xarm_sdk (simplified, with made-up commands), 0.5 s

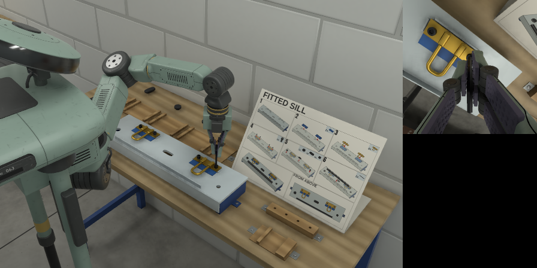R 603 -127 140, 3 3 -100, 70 -71 0, 5. Base. Camera -156 -898 976, 54 60 -59, 75 -67 1
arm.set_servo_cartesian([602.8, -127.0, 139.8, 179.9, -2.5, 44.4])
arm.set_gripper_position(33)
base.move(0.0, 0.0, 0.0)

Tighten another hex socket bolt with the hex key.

arm.set_servo_cartesian([603.3, -131.7, 139.7, 180.0, -2.7, -18.5])
arm.set_gripper_position(0)
base.move(-0.1, 0.1, 0.0)
